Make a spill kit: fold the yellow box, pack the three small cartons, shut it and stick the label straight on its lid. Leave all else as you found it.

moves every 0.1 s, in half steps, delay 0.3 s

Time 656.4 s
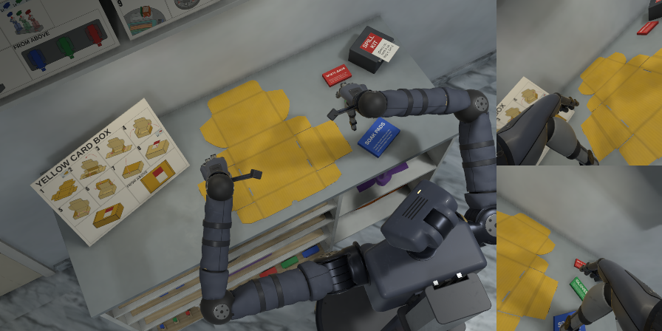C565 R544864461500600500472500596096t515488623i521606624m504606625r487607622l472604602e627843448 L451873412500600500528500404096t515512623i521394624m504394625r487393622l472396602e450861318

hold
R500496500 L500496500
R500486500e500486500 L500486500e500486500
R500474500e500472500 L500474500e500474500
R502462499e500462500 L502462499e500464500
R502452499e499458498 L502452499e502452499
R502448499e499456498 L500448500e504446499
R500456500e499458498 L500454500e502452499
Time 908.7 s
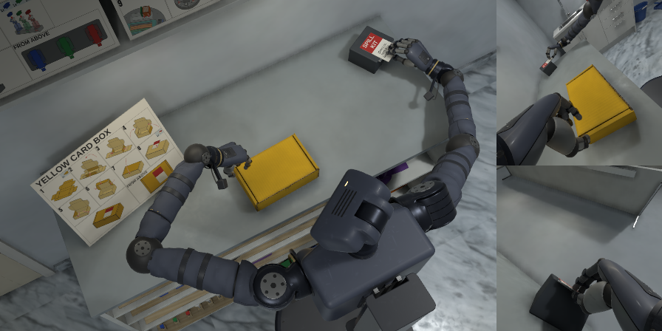C565 R591900536430548552461412528000t516541623i521554624m504555626r488553622l472552609e628879432 L461890427501600498415500447018t515476624i515430626m506457574r490460566l478461559e407831346

hold
hold
hold
hold
R500496500
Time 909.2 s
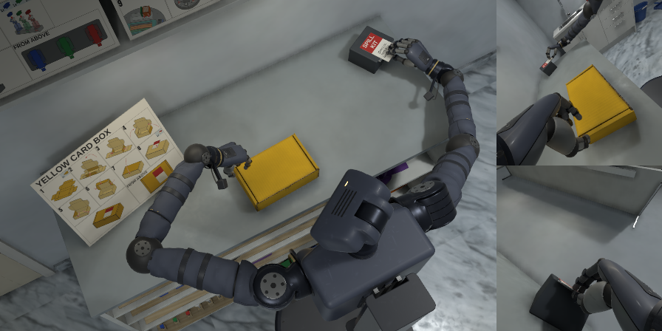C565 R591900536430548552461412528000t516541623i521554624m504555626r488553622l472552609e628879432 L461890427501600498415500447018t515476624i515430626m506457574r490460566l478461559e407831346

R500480500
R503460497
R509442495i500496498
R511432489i500495498
R511430485
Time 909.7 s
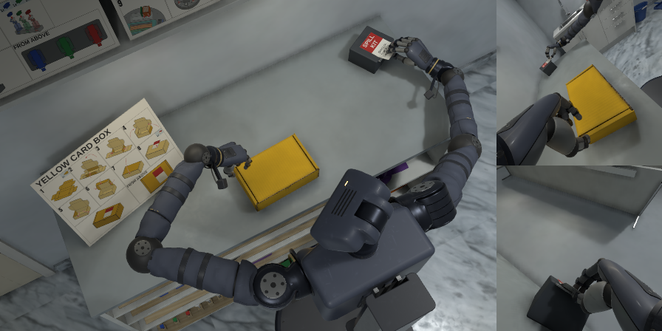C565 R590897536430548552461412529000t516542623i521554624m504552625r488552621l472552609e630878431 L461890427501600498415500447018t515476624i515430626m506457574r490460566l478461559e407831346

R496438472500502500500
R469454452500506500500
R443472434501510502500
R429488426501510502500
R424496424500510500500
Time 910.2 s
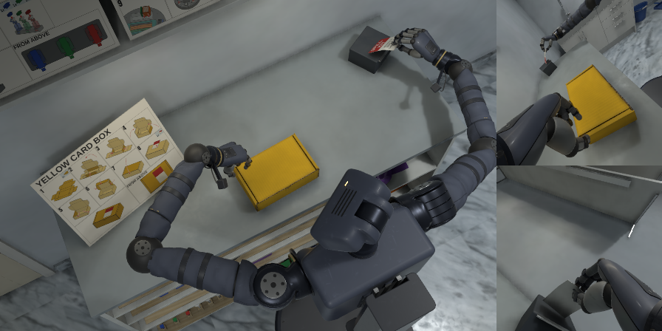C565 R591881531431549553461413530000t516542623i521554624m505552625r488550621l472552609e642873425 L461890427501600498415500447018t515476624i515430626m506457574r490460566l478461559e407831346

R423498427500510500500
R423498427500510500500
R423498427503510501500
R422498425503512501500
R423498427500512500500
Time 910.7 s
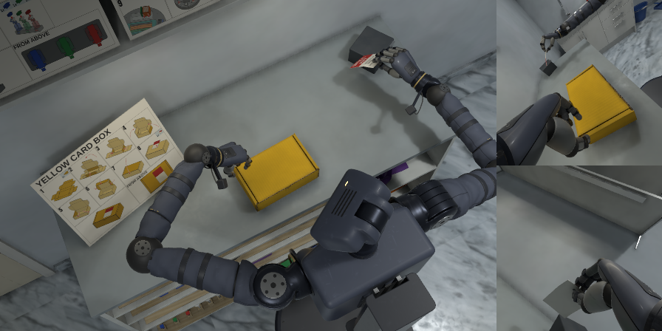C565 R572878512436549560465413534000t516542623i521554624m505552625r488550621l472552609e651876409 L461890427501600498415500447018t515476624i515430626m506457574r490460566l478461559e407831346

R423498427500512500500
R425500426500510500500e465550477
R425500426500510500500e459550481
R423500427500510500500t501507498i499494498m500497499
R423500427500512500500
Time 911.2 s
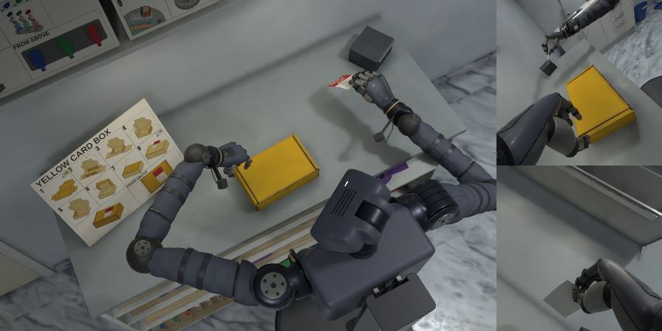C565 R551878491444548567469413537000t516542623i521554624m505552625r488550621l472552609e646889399 L461890427501600498415500447018t515476624i515430626m506457574r490460566l478461559e407831346

R423498427500512500500
R423498427500510500500
R423500427500510500500t501508497i500493497m500496498l500499500e408552462
R425502428500510500500e405546453
R425502428500508500500
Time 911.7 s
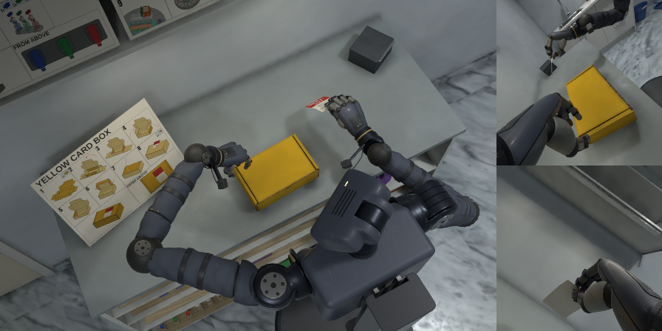C565 R531878471452548573473413540000t516542623i521554624m504552625r488550621l472552609e629905393 L461890427501600498415500448018t515476624i515430626m506457574r490460566l478461559e407831346

R425504426500504500500e418526452
R425504426500502500500e440514482
R425508428500502500500e455506511
R428510429e457502527
R428512429e453504516
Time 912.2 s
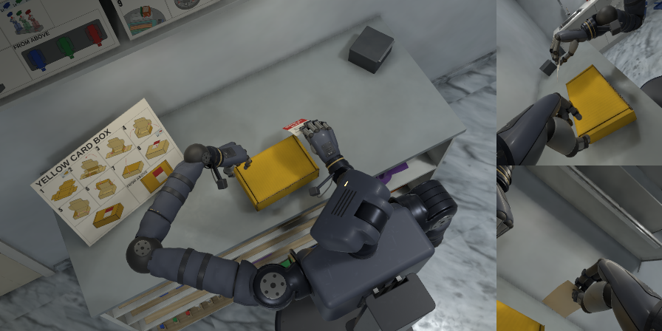C565 R510878451457549576476413542000t516542623i521553624m504552625r488550621l472551609e604917379 L461890427501600498415500447018t515476624i515430626m506457574r490460566l478461559e407831346

R427512427e441504486
R442508443
R472502472
hold
hold
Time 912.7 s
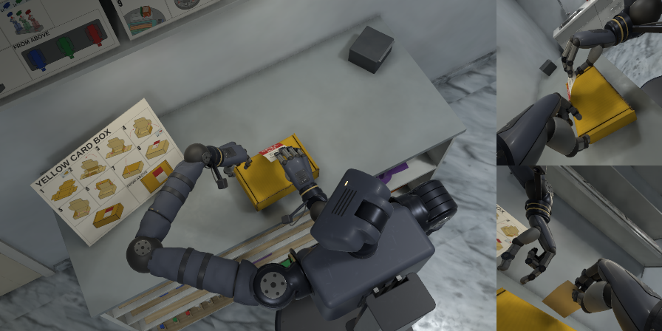C565 R491881432458548577477412542000t516542623i521553624m504552625r488550621l472551609e589919380 L461890427501600498415500448018t515476624i515430626m506457574r490460566l478461559e407831346

R503502501
R501506497503498497500
R502512493505496492500
R503518492505496490500
R504518494
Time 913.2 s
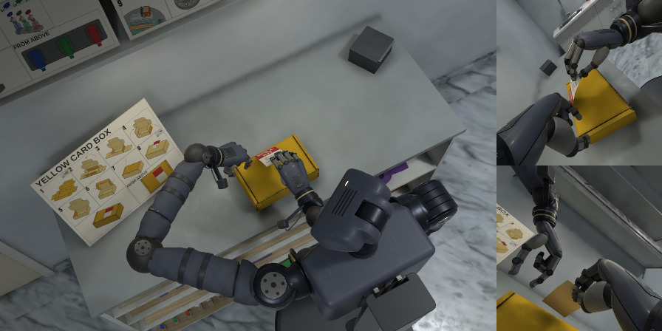C565 R489881430458548577476413542000t516542623i521553624m504552625r488550621l472551609e586919378 L461890427501600498415500447018t515476624i515430626m506457574r490460566l478461559e407831346

R504518494
R505518490
R506518487 L519504510
R508520488 L552510529501500502500
R509522490 L577516545
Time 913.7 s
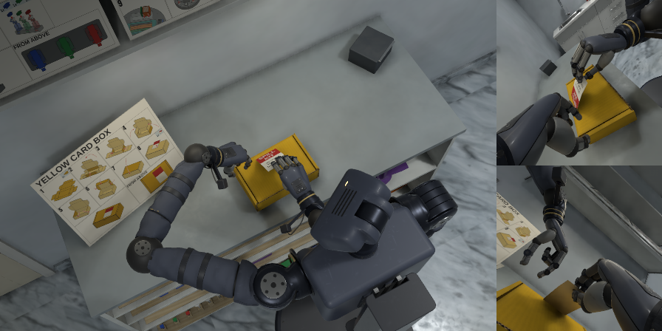C565 R490886428459548577471413539000t516542623i521553624m504552625r488550621l472551609e590919378 L461890427501600498415500447018t515476624i515430626m506457574r490460566l478461559e407831346

R509524490 L585518549503500501500
R506524489 L577522544503498501500
R505522490 L562528534503498501500
R503520492 L543532522
R502518495 L519536510
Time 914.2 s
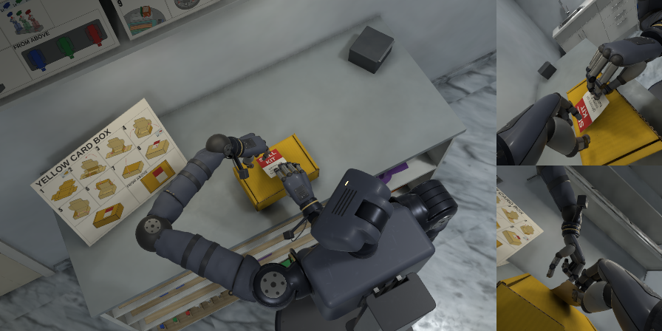C565 R492892425459549577471413539000t516542623i521553624m504552625r488550621l472551609e595918376 L477893436500600499415499447018t515476624i515430626m506457574r490460566l478461559e412831359

R501512497 L505528502
R499506498 L497520499
hold
Li500497500
Li499497500
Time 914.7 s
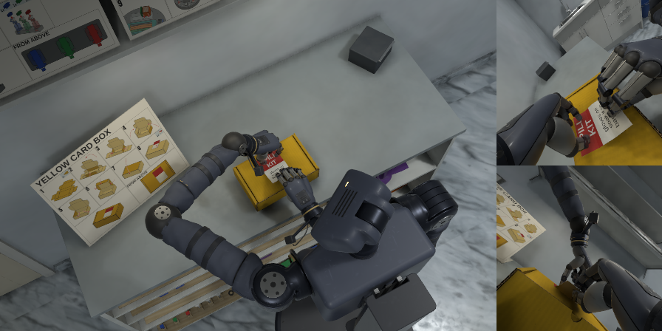C565 R493896423459548577471413539000t516542623i521553624m504552625r488550621l472551609e598918375 L485899441500600501415501447017t515477624i515432625m506457574r490460566l478461559e417833368

Lt499500501i499496501
Li499497501
Rt501504499i499496499m500498499 Lt500495500i500503500m500500499r500500499
Rt500501500i500499500m500499500 Lt500493499i500506499m500500497r500500497l501500497
R501498502t500498500i500502500m500502500r500502500l500502500 Lt500495499i500504499
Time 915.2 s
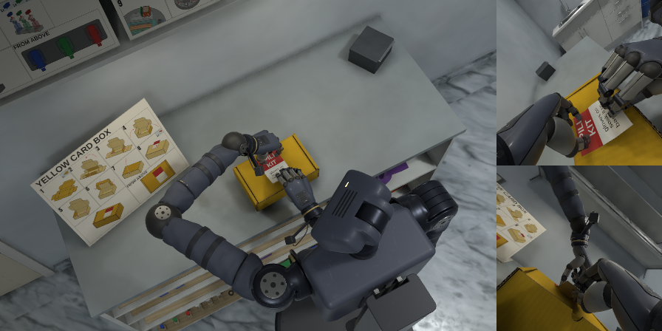C565 R493896423459548577471413539000t516542623i521553624m504552625r488550621l472551609e598918375 L485899441500600500415500447017t515476624i515431625m506457574r490460566l478461559e417833368

R499496503t500497500i501503500m500503500r500503500l500503500 Lt500496499i500502500m500500497r500500497
R499496503t500496500i500504500m500504500r500505500l500505500 Lt500498500i500498501m500500497r500499498l500499498
R501496502t500491500i500509500m500511500r500508500l500508500 Lt500499500m500500498l500499499
R501496502t500488500i500509501m500511500r500513501l500511500 Li500497501m500499500r500499500l500499500
R501494502t499489500i500507501r500510501 Lt499499500i499496501m500500502r500500501l500500501
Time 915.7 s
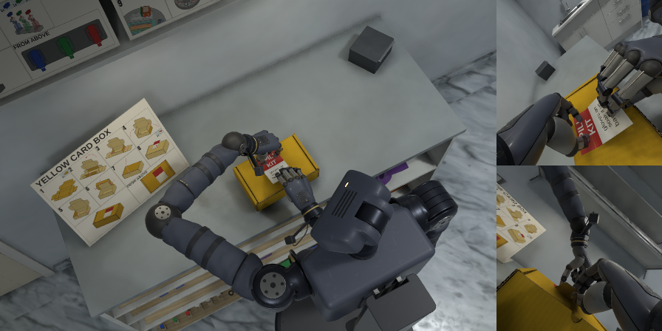C565 R493896423459548577471413539001t515538624i522555624m504555625r488552621l472553609e598918375 L485899441499600500415499447014t516475624i516435624m506457570r490460563l479461556e417832369

R501496497t499491500i500504501r499507501l500509500 Ll500500502
R505498492t498495500l500505500 Lt499500500m500500502r500500502
R510498486 Li499495501
R512498481
R511498479t498500500 Lm500500501l501501501
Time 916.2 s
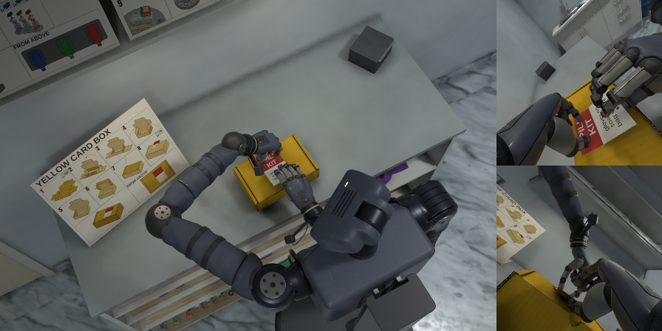C565 R493895423459548577471413539027t516524624i522565625m504566625r488566622l473567609e597918375 L485899441500600500415500447015t516476624i516435625m507457571r490459563l478460557e417833369

R509498479t499501500
R526492494498500501500e522498502 L495508498m500500501
R553478522496502506500t500502499e546492514 L497488493r500500501
R571470550494504507500e557486525 L507480480
R569468564494502507500t500502499e557484536 L525488458t500501500i500498500m500500502r500500502l500500501
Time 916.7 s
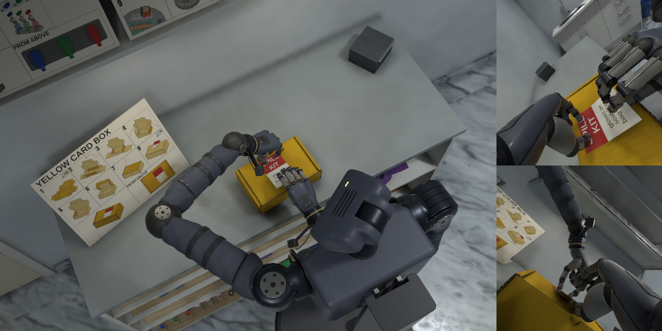C565 R495894420459548577471413539027t514524625i522566625m504566625r487567622l473569609e599918373 L485899441500600500415500447015t517475624i516434625m507457572r490459564l479461558e417833369

R561468571e549484545 L524510457i500499500
R553470576497502499500t500501500e541482553 L513526478
R546472581497502497500e538476560 L501528497
R547472583497500497500t500502501e539470564 L498518501
R550470586497500499500e544464565 L498508494
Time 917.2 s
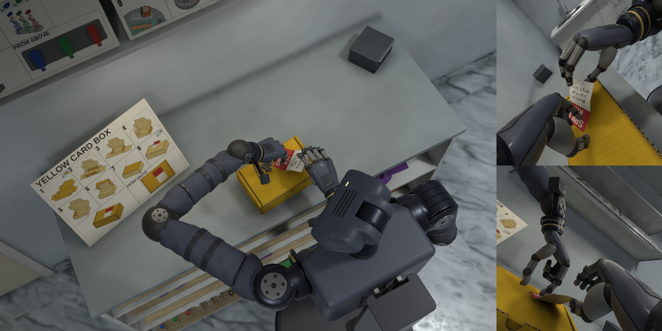C565 R512886435457549576476413543025t514526624i522566625m504566625r487567622l473569609e613915381 L489898433499600500415500447018t515476624i515430625m507456574r490459566l479461559e416830366

R547470585497502499500t498504500e546458566 L503486490
R547470583497502497500e546452564 L512478476i500499500
R548470580497500497500e547448557 L523486455
R536476561497500499500e537456540 L525510454
R517488528e515478518 L515528477
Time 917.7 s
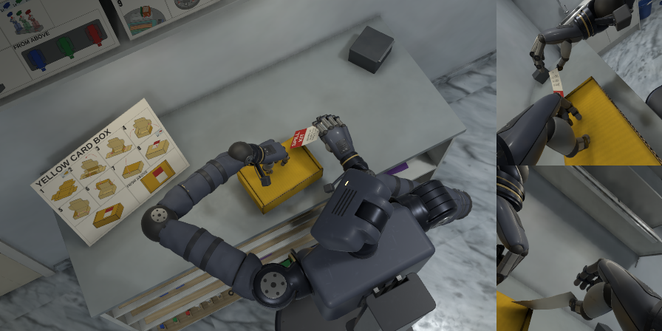C565 R525879458459553574474415546023t515528625i522566625m504566625r487567622l473569609e625906399 L490897432500600500415500447018t515476624i515430625m507456574r490459566l479461559e415830365

L502530495
Rt501500500
Rt501499500 L496502500
L497480499t500496500i501504500m500500499r500500499l500500499
L490458497t500492498i501509498m500500497r500500497l500500497
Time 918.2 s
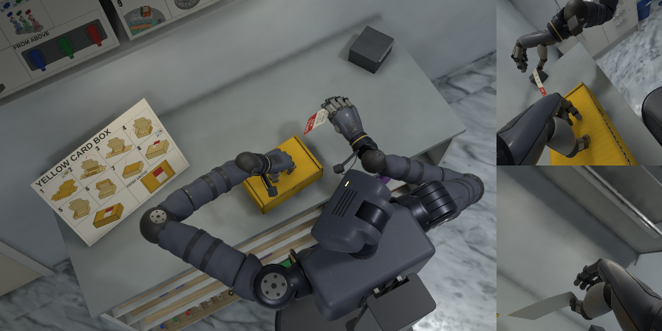C565 R531875468459554573473416547023t514528624i522566625m504566625r487567622l473569609e633897408 L494899425500600501415500447018t515476624i515430625m507456574r490459566l479461559e415829364

R500500500 L477444490t500501500i500499500m499500500r500501500l500500501e489474470
L457448478i499496501l500500501e478478448
Rt500499499 L437462469m500500502
L423472465
L422474463
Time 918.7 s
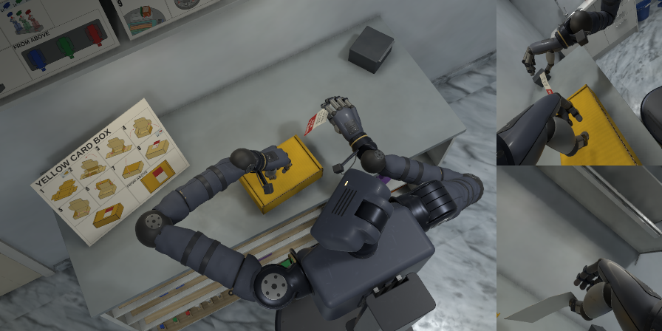C565 R531875468459554573473416547024t515527625i522566625m504566625r487567622l473569609e632897407 L490890423500600500415500447013t515473623i516433625m506456573r490460565l479461559e413825360

L423474465
L424474465
Rt500500501 L441480473
L472490487
hold
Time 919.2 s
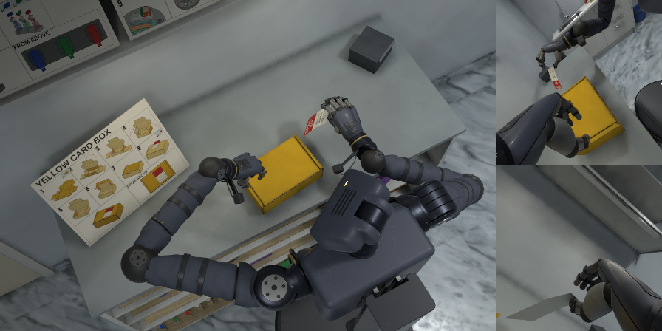C565 R531875468459554573473416547025t515526624i522566625m504566625r487567622l473569609e632897407 L470883414500600500415500447018t515476624i515429626m506457574r490460566l479461559e406826339

Rt501501500
hold
hold
hold
hold
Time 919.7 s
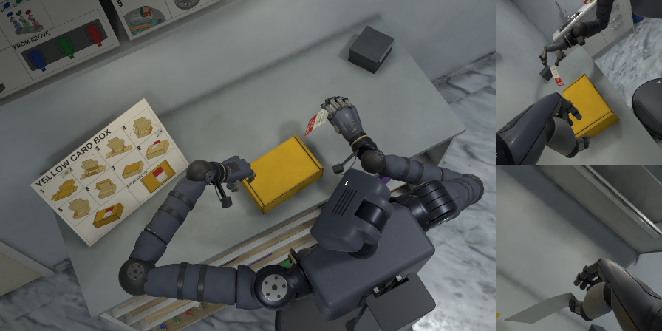C565 R531875468459554573473416547024t515526624i522566625m504566625r487567622l473569609e632897407 L464881411500600500415500447018t515476624i515429626m506457574r490460566l479461559e405827331

hold
Rt500501500
R502490499e501490502 L500490500e500486500
R500474500t499500500e501474502 L500474500e500470500
R500458500e499462503 L500458500e500460500
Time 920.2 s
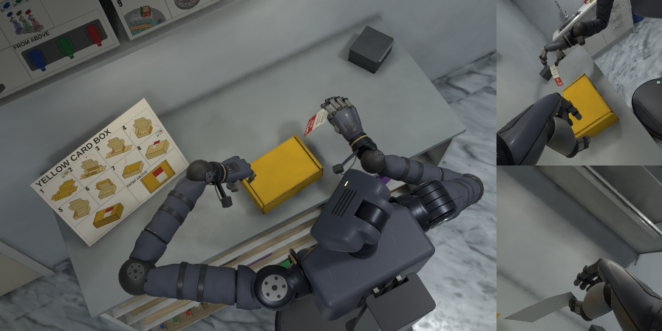C565 R531875468459554573473416547024t516527624i522566625m504566625r487567622l473569609e632897407 L464881411500600500415500447018t515476624i515429626m506457574r490460566l479461559e405827331

R500450500e498458505 L501452497e499456498
R502450499e498458505 L499452498e499458498
R499458498e498460501 L500458500e500460500
R499462498e500460500 L501462502e500460500
R500468500e500462496 L500468500e500462500
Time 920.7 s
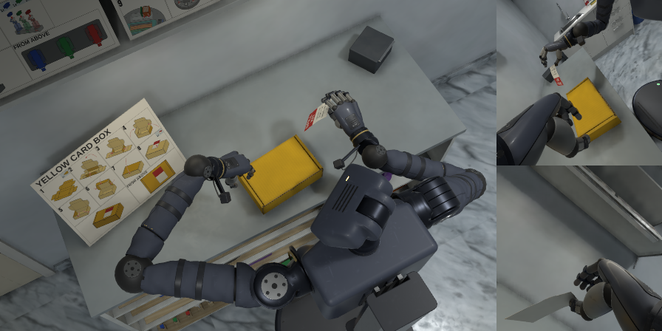C565 R531865468459554573473416547024t515527624i522566625m504566625r487567622l473569609e632890408 L464871411500600500415500447018t515476624i515429626m506457574r490460566l479461559e405819331

R500480500e501472491 L500482500e500474500
R500494500e502488493
Rt500499500
hold
hold
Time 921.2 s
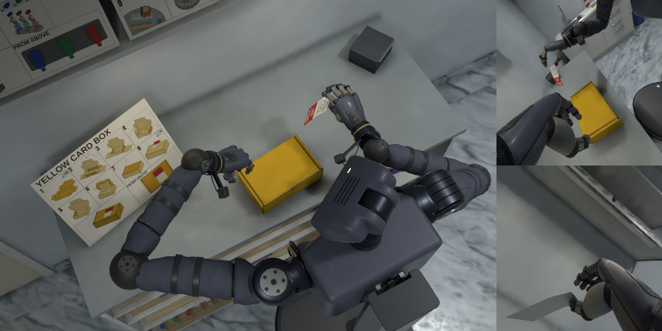C565 R531857468459554573473416547024t515527624i522566625m504566625r487567622l473569609e632880408 L464863411500600500415500447018t515476624i515429626m506457574r490460566l479461559e405809331

hold
hold
hold
hold
B500500501
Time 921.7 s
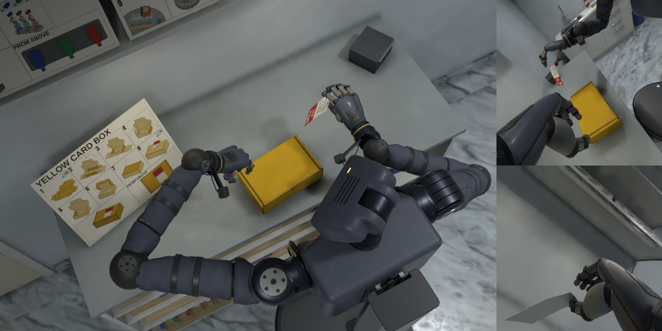C565 R531858468459554573473416547025t515526624i522566625m504566625r487567622l473569609e632880407 L464863411500600500415500447018t515476624i515429626m506457574r490460566l479461559e405809331

Rt501501500 B499500503
B497500505
B496500508
B495500510
B494500513
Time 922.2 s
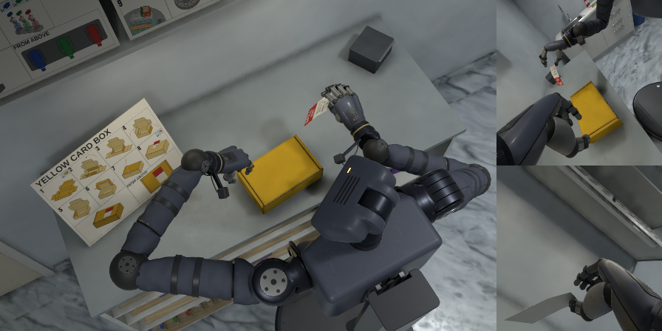C565 R530858468459554573473416547024t515526624i522566625m504566625r487567622l473569609e632880407 L464863410500600500416500446018t515476624i515429626m506457574r490460566l479461559e405809331

B493500514
B492500515
B492500516
B492500517
Rt499500500 B492500517
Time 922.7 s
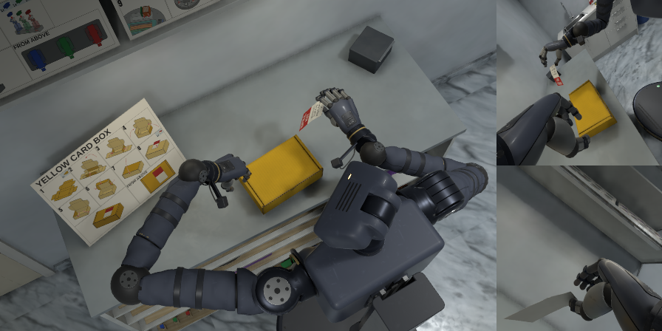C565 R526858464456554571471416546024t515527624i522566625m504566625r487567622l473569609e631880408 L462863404500600500418500443018t515476624i515429626m506457574r490460566l479461559e407809322

B491500516
B492500516
B493500515
B493500514
B493500512
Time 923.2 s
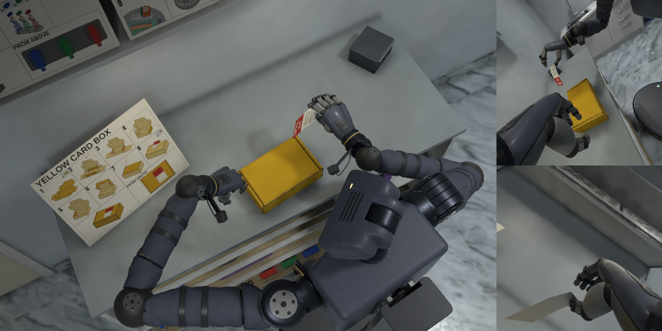C565 R520858458451554568468416544024t515527624i522566625m504566625r487567622l473569609e628880409 L460863394500600500422500438018t515476624i515429626m506457574r490460566l479461559e410809310

B495500510
Rt500499500 B496500508
B497500506
hold
B500500501
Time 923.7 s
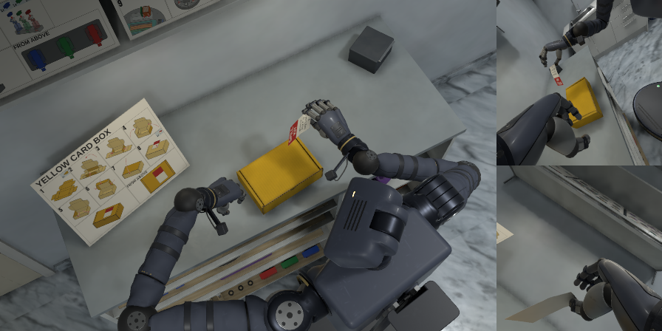C565 R516857454448554566466416542024t515527624i522566625m504566625r487567622l473569609e626880410 L459863387500600500425500434018t515476624i515429626m506457574r490460566l479461559e413809300

Rt501500500 B498500504
B496500508
L501498497 B494500512
Rt500501500 B493500514
B492500515
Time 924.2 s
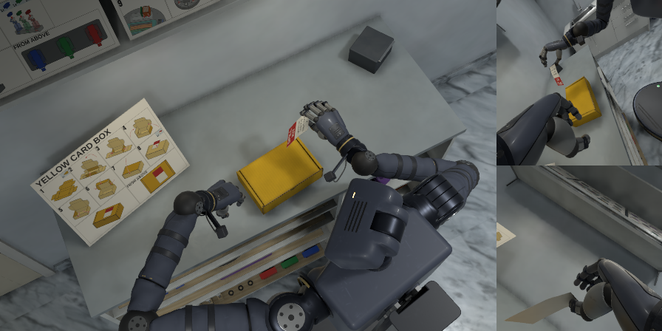C565 R514858453447554565465416542025t515526624i522566625m504566625r487567622l473569609e625880411 L458863385500600500426500433018t515476624i515429626m506457574r490460566l479461559e414809297

B493500514
B494500513
B495500510
B497500506
hold
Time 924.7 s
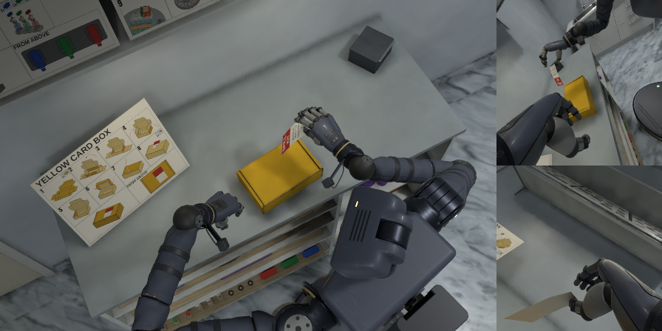C565 R510857447444554562463416540024t515527624i522566625m504566625r487567622l473569609e623880411 L458863377500600500429500429018t515476624i515429626m506457574r490460566l479461559e418809287

hold
hold
hold
hold
R493504492502510499500 L501510519500502500500
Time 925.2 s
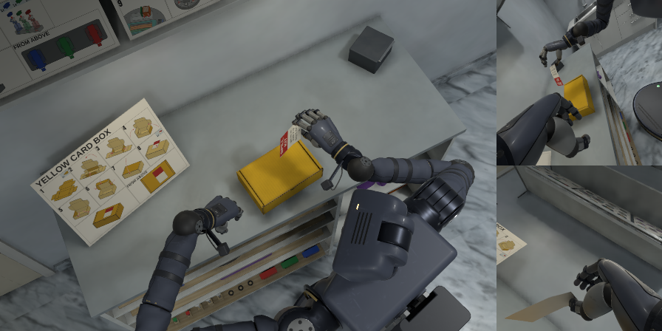C565 R508858446443554562463416539024t515527624i522566625m504566625r487567622l473569609e622880412 L457863375500600500431500428018t515476624i515429626m506457574r490460566l479461559e419809283

R485510489503520497500 L502520540500506500500
R481514488505526496500 L500526551500506500500
R478514487505526496500 L500526551500506500500
R481512484505524496500 L503524548500506500500
R483510483505524496500 L503522546502506499500
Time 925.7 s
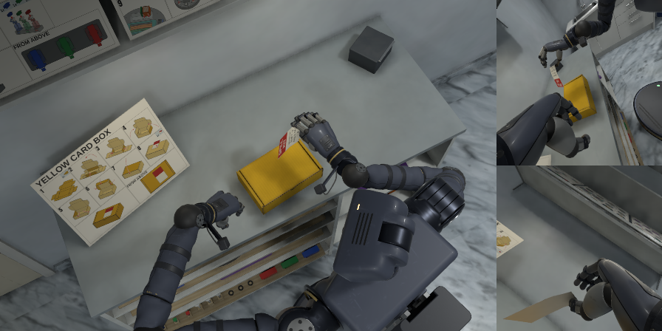C565 R507859445450554568465416542024t515527624i522566625m504566625r487567622l473569609e616885409 L458866380500600500429500430018t515476624i515429626m506457574r490460566l479461559e419809288

R482512486504526494500t499499501e437526469 L503522548503506501500
R480514486504526494500 L501524549501506502500
R480512486505524496500 L501524549500506500500
R480512486505524496500 L503524548500504500500
R482512486505524496500e444506487 L503522548500504500500
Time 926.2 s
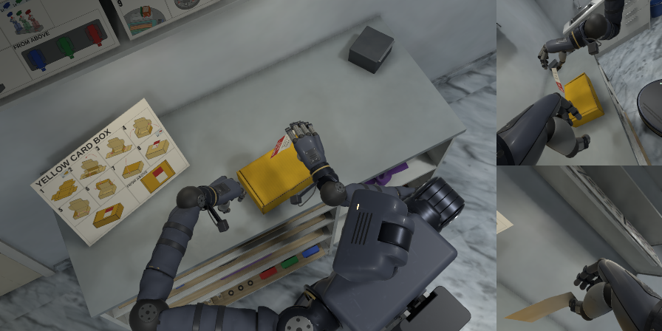C565 R502862441470552580472415545025t515526625i522566625m504566625r487567622l473569609e597895398 L458873394500600500425500434018t515476624i515429626m506457574r490460566l479461559e418812304

R482514486505524496500t500500499e446498505 L503524546502506499500
R481514488505524496500e445498497 L501524549502506499500
R481512488503524497500e446500482 L501524549500506500500
R481512488503524497500 L503524546501506502500
R482512487505526496500t500501500 L503524546501506502500
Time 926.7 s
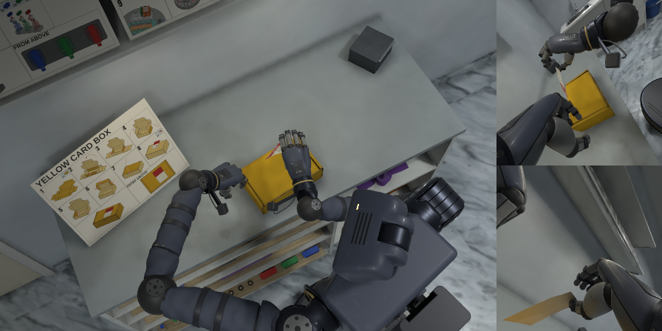C565 R498866438491549587480414547025t514526625i522566625m504566625r487567622l473569609e582898393 L459879407500600500421500438018t515476624i515429626m506457574r490460566l479461559e421816318

R482512486505526496500 L503524548500506500500
R481514488504524494500t501501500 L503522546500506500500
R481514488502524495500e450486498 L500514528
R483512489503522497500e451480512
R488506492504514499500e469486510
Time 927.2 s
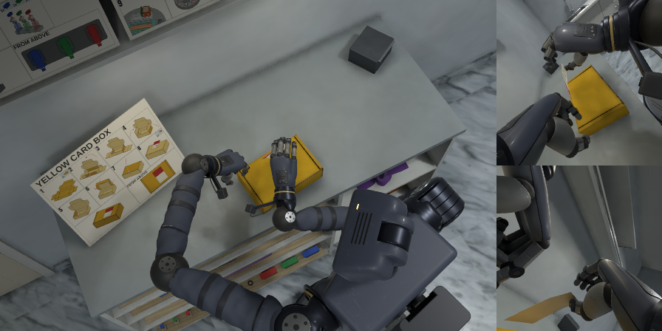C565 R494869434514545588488412547024t515527624i522566625m504566625r487567622l473569609e567897387 L459886420500600499418500443018t515476624i515429626m506457574r490460566l479461559e426822332

hold
L502500499
hold
hold
hold
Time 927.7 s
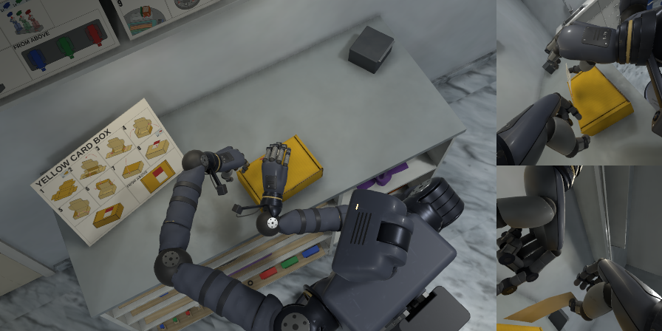C565 R491871432527542587492411546024t515527624i522566625m504566625r487567622l473569609e558894388 L459887422500600499417500444018t515476624i515429626m506457574r490460566l479461559e428823335

hold
R502516499e502498512
R502530499e506498521
R506528493e509500514
R510520486t499500500
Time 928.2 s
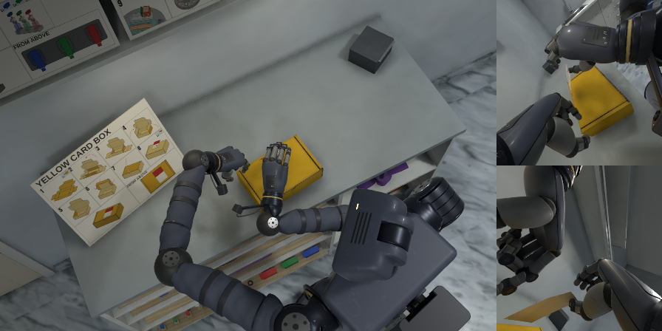C565 R491871432526543587492411546024t515527624i522566625m504566625r487567622l473569609e558894387 L459887422500600499417500444018t515476624i515429626m506457574r490460566l479461559e428823335

R512520481
R515524477
R515528477
R512530481 L506500504
R511534483e515510477 L531506518
